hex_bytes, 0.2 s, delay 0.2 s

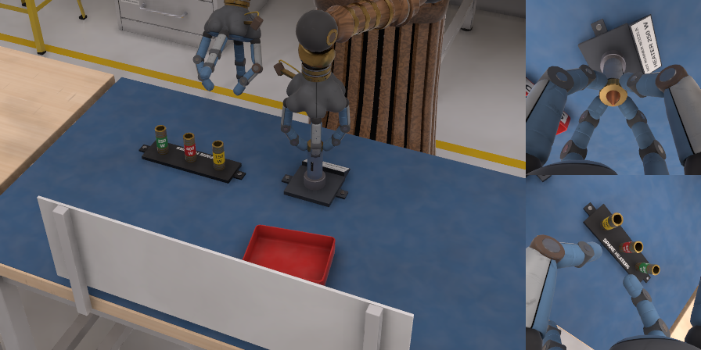R -121 1138 1660, -18 80 -57, -95 0 30, 47, tips 0 -33 179, 144 0 159, 0 33 179, -144 0 159. L 81 1179 1491, 0 100 0, 3 0 100, 27, tips 0 24 177, 24 0 178, 1 -23 178, -23 -1 178. Camera 1307, -2 65 76, 100 3 0

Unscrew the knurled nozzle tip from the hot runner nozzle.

8017FF800800800800C378008008008008008008008008008008008008068037FE80380834BEF9800800800800800800800800800800800800
